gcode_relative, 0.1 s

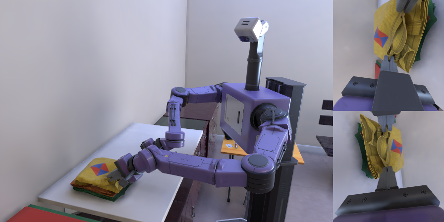R 610 103 93, 85 -14 -51, 48 -19 86, 2. L 687 203 91, 67 -48 -56, -47 31 -83, 4. Base. Camera 607 1042 610, -14 -94 -30, -99 15 0

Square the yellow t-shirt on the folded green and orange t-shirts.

T1 G91 G1 X-0.8 Y-0.3 Z-3.1 A-0.2 B-0.1 C0.1 S0.0
T2 G91 G1 X-0.5 Y0.4 Z-2.8 A-0.2 B-0.2 C-0.1 S3.2
